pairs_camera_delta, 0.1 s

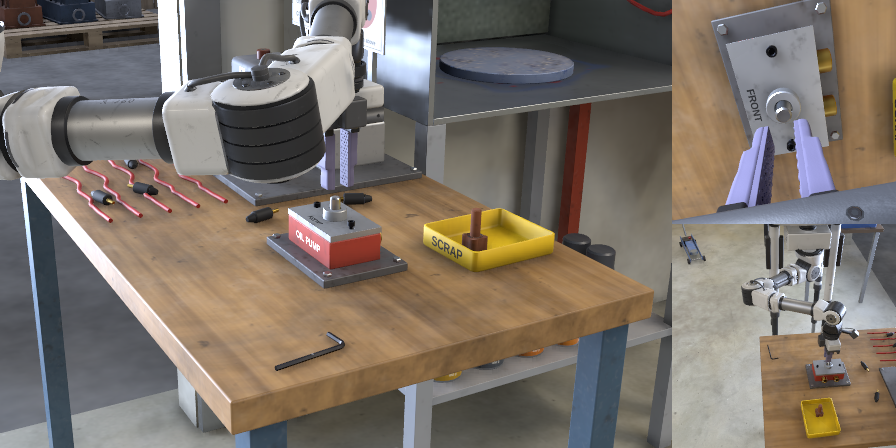R 2 -60 1309, -1 93 36, 86 -18 48, 18. Base. Camera 528, 1 -93 -36

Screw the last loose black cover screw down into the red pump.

position x=+11 y=+9 z=-18 rotation rx=+0.2 ry=-23.4 rz=-8.9 | base forward=+0 left=+0 turn_left=+0.0
